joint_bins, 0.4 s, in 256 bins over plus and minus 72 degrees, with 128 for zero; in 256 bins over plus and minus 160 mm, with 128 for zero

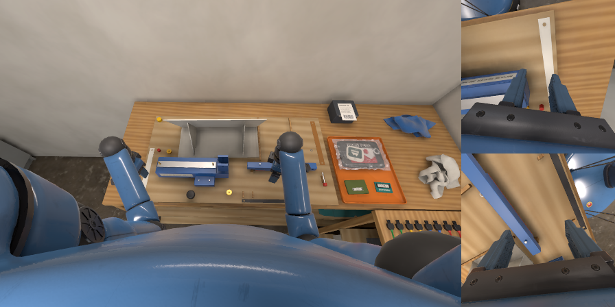R joints -10 0 110 0 -110 -64, 423 -155 957, 0 0 -100, -96 28 0, 86. L joints 35 1 104 0 -104 -50, 375 422 927, 0 0 -100, 27 96 0, 39. Torso joints 805. Base. Camera 95 4 1711, 46 4 -89, 9 -100 0

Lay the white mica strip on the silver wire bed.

128 128 128 128 128 128 233 128 128 128 128 128 128 107 128 146 110 135
